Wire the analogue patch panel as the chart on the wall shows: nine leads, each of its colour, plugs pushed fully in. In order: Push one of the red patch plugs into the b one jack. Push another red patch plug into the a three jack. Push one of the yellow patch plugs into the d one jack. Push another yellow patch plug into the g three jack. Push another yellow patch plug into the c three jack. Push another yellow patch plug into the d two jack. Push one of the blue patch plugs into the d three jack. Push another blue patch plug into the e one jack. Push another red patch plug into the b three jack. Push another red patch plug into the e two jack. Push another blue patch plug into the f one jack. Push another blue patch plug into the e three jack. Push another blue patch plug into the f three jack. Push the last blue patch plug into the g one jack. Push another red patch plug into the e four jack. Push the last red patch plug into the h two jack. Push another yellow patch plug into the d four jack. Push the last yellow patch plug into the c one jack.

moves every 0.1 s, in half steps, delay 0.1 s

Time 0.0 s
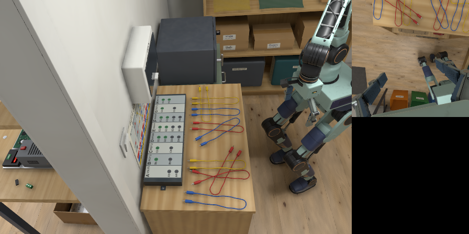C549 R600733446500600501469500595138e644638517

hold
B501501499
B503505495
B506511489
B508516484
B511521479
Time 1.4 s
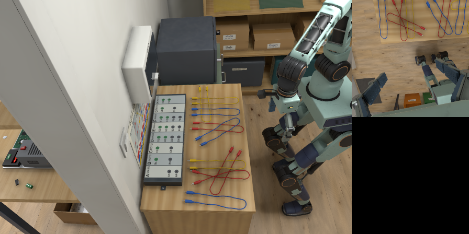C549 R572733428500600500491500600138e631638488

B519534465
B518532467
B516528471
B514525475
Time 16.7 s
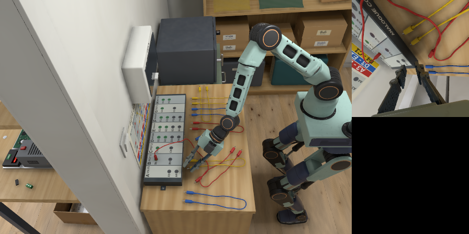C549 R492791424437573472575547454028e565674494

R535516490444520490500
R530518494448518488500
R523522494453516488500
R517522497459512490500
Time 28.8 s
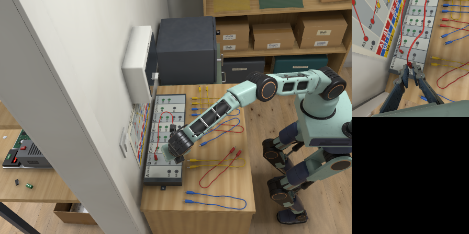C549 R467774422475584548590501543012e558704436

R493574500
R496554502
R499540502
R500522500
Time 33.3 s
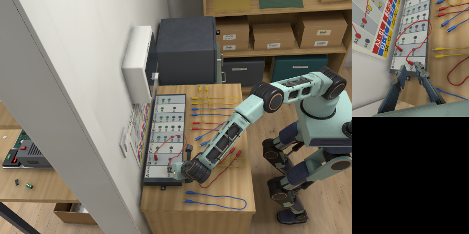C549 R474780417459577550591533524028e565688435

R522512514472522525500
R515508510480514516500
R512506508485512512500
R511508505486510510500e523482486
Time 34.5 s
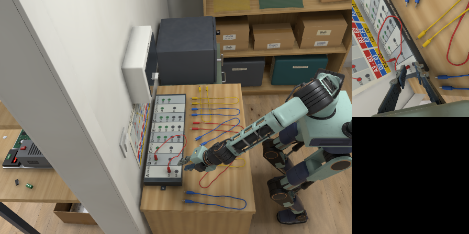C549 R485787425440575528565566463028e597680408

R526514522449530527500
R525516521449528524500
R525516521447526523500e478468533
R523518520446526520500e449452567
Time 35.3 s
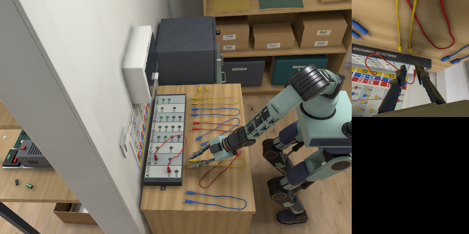C549 R496794434422563502520527406028e583669430

R507518504460512507500e411504628
R503520502465508506500e422518619
R500526500477504502500e441528579
R499526497488500500500e462528544
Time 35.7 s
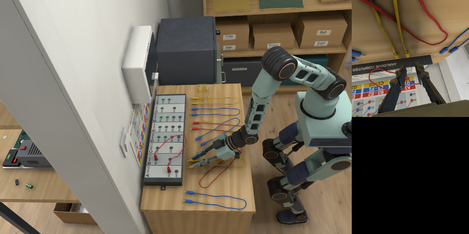C549 R497799435419558493509501400028e568672452

R499516497e482514520
hold
R500500500500500500500
R500500500
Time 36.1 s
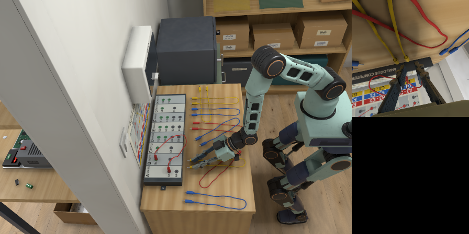C549 R497801435419558491510499400028e565674454

hold
R500508500
R498520499e480522516
R498528499e472530525
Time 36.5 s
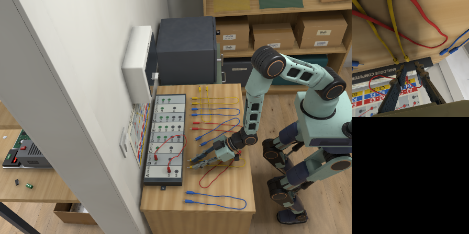C549 R497803435419558492510499400028e564676455

R496526502e477528521
R500518500e483524515
R500510500e487514516
R499504502e492508516
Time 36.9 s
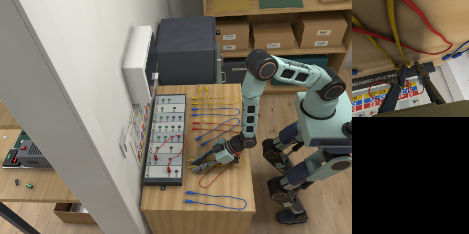C549 R497807435419557492510499400028e560681459

R500502500
hold
R500500500500500500472
hold
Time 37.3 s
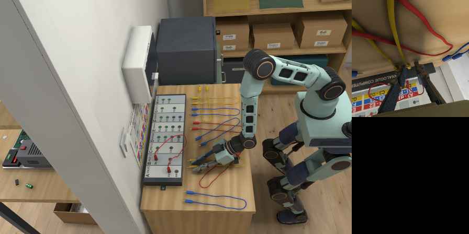C549 R497807435419557492510499400028e559681460

hold
hold
hold
hold
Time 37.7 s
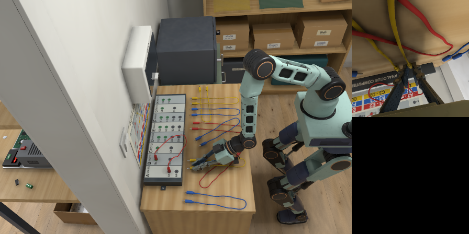C549 R497807435419557492510499400013e559681460

hold
hold
Re496504514
Re486512543
Re480520568
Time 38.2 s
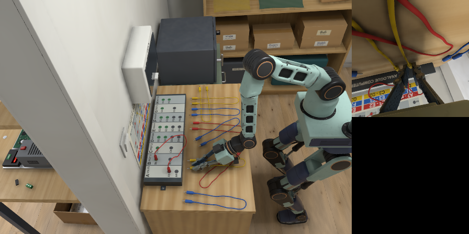C549 R497807435419557492510500400013e558682464

Re479526577
Re481532581
R499500502e485536578
Re486542579
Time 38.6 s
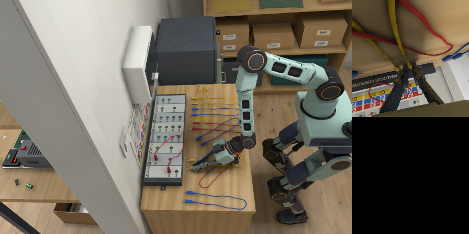C549 R497807435419558492509500400013e554689480

Re488548581
Re492554578
Re496560576
R500500500e500568574
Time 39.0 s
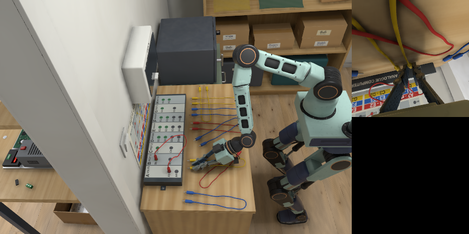C549 R497807435419558492510500400013e552700497

Re503572572
R505476503
R514438504
R521408501502500501500
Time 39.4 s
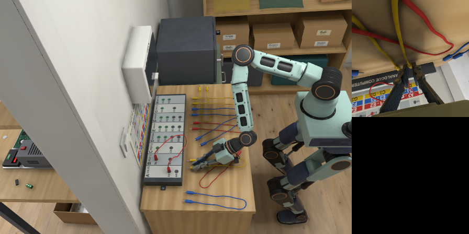C549 R498803435419557491510499401013e555703508

R523396501504500501500
R525390502506498499500
R527382503506496499500
R527378503507496500500
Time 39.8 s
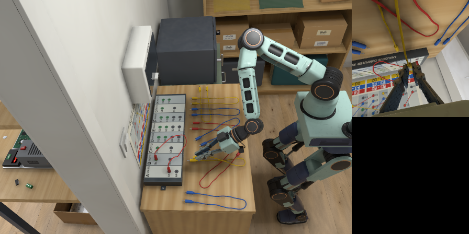C549 R503780435419558492511502401013e566681509

R527378503507496500500
R527376503508496498500e608392496
R528376501510496499500e619400494
R528376501510496499500e628410490
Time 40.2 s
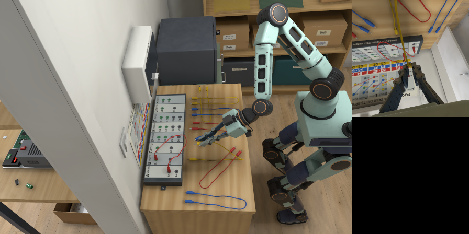C549 R509753436420559493515508401013e588657509

R528378501510494499500e626430497
R529376502510494499500e610456515
R528376501512494500500e572490540
R528376501512492500500e536514555
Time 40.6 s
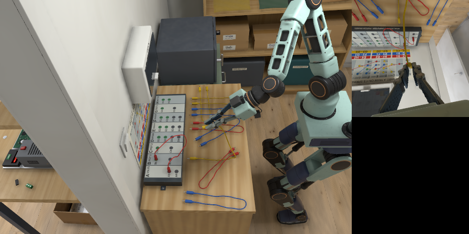C549 R515727437420560494519516403013e611648512

R527378503513492499500e519520551
R528376504513492499500
R529376502516492498500
R528376504517492499500
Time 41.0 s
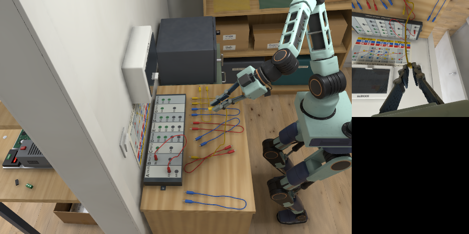C549 R522697438421561495526526407013e614652521

R528378504517490499500
R530378505520488499500
R529380507524486496500
R529382507528482497500
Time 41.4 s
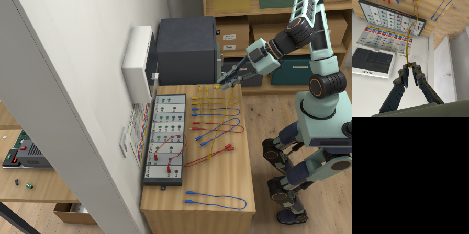C549 R529671439423563497535539415013e614651520

R531384508535478497500e504478462
R526410512542472494500e505478460
R518444512548468493500
R508474510537474495500
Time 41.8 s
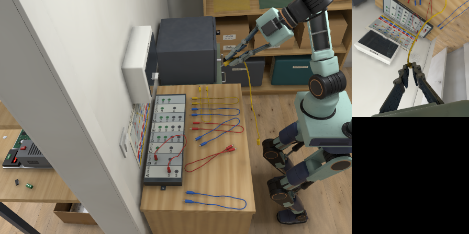C549 R534652441426567501553559439013e614647513

R501490506518488498500
hold
hold
hold
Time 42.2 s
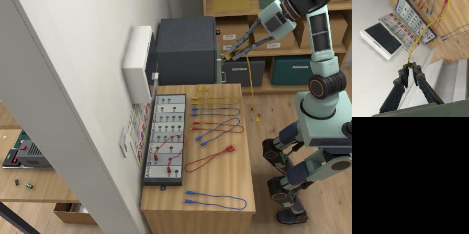C549 R535651442427568502557563447013e614647511

R500500500
hold
hold
hold
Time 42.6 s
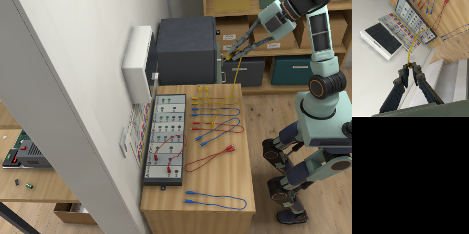C549 R535651442427568502557563447013e614647511

hold
hold
hold
hold
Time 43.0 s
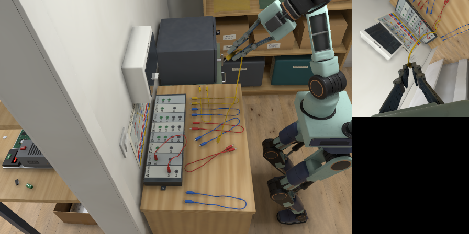C549 R535651442427568502557563447013e614647511

hold
hold
hold
hold
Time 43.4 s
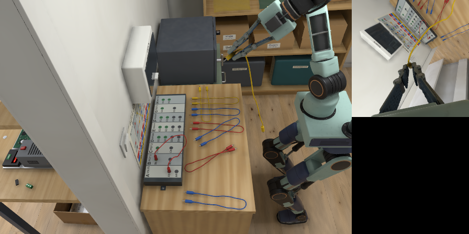C549 R535651442427568502557563447013e614647511

hold
hold
hold
hold
